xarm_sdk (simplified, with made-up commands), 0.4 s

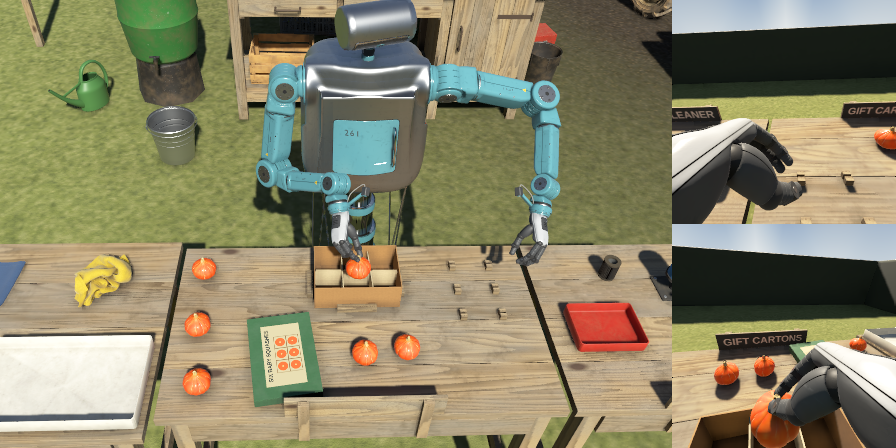R 416 -34 178, 31 53 -79, 86 -51 0, 0, tips 15 36 125, 16 55 126, 7 44 65. L 411 441 167, 21 -58 -79, -94 -34 0, 23, tips 14 -28 124, 21 -66 125, 4 -66 125. Base. Camera 1632 -174 1468, -72 4 -69, 4 100 2
right.set_servo_cartesian([416.0, -34.2, 178.4, 179.9, -38.1, 59.6])
right.set_gripper_position(0)
right.move_thumb(15.0, 35.9, 124.5)
right.move_index(16.1, 55.4, 125.8)
right.move_middle(6.7, 44.0, 64.6)
left.set_servo_cartesian([411.4, 440.7, 167.3, 179.7, -38.1, -69.9])
left.set_gripper_position(206)
left.move_thumb(13.7, -27.9, 124.3)
left.move_index(20.7, -66.0, 125.1)
left.move_middle(4.2, -66.4, 125.0)
base.move(0.0, 0.0, 0.0)

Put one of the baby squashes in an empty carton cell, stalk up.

right.set_servo_cartesian([415.2, -34.5, 167.4, 180.3, -38.3, 59.6])
right.move_thumb(16.1, 42.6, 122.1)
right.move_index(17.3, 48.3, 122.7)
right.move_middle(6.6, 43.9, 64.4)
left.set_servo_cartesian([411.4, 440.7, 167.4, 179.7, -38.1, -69.9])
left.set_gripper_position(207)
left.move_thumb(14.3, -28.4, 124.8)
left.move_index(20.8, -65.6, 125.1)
left.move_middle(4.2, -66.0, 124.9)
base.move(-0.2, -0.2, 0.0)
